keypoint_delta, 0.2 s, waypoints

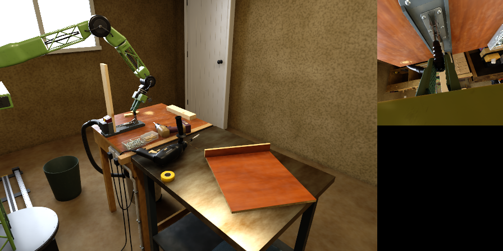R -398 609 1617, -45 81 -38, 65 0 -76, 19. Base. Camera 1589, 0 41 91, 100 0 0

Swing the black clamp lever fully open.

R518501517515504489493504515 B500500500
